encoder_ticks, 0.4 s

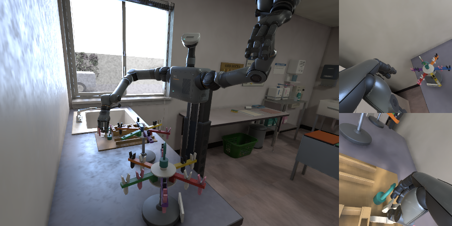R joints 56 73 -79 100 93 -28 -16, 590 -250 71, 0 0 -100, 66 75 0, 22, tips 16 28 124, 25 67 125, 6 66 124, -13 40 67. L joints 29 100 18 74 94 -101 -5, 441 606 580, 0 0 -100, -100 0 0, 96, tips 17 13 122, 29 -106 123, 6 -107 125, -18 -107 121. Torso joints 771. Base. Camera 1024 818 535, -67 -69 -28, -73 68 6
2688,2880,1147,3182,3101,1726,1864,22,16,28,124,25,67,125,6,66,124,-13,40,67,2379,3190,2256,2891,3120,901,1986,96,17,13,122,29,-106,123,6,-107,125,-18,-107,121,771,0,0,2048

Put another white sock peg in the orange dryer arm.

2687,2878,1146,3180,3100,1728,1865,14,16,33,124,24,61,125,6,61,124,-13,40,67,2379,3191,2256,2891,3120,901,1986,96,17,13,122,29,-106,123,6,-107,125,-18,-107,121,771,0,0,2048
